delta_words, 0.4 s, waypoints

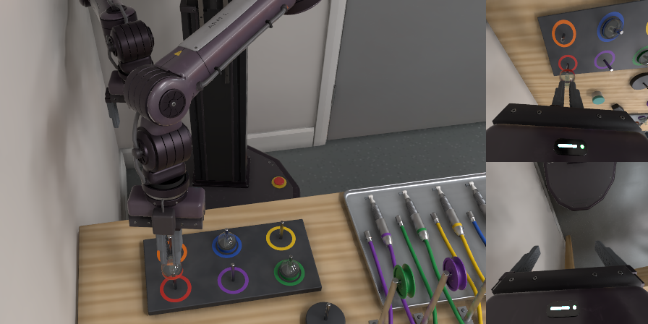R -206 906 941, 0 100 0, 100 0 -5, 110. L -115 834 558, -1 97 -26, 100 0 -5, 9. Camera 947, 0 74 67, 100 0 0

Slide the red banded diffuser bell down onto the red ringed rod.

R right 0 tipaway 0 L right 1 down 4 tipaway 0 close 2
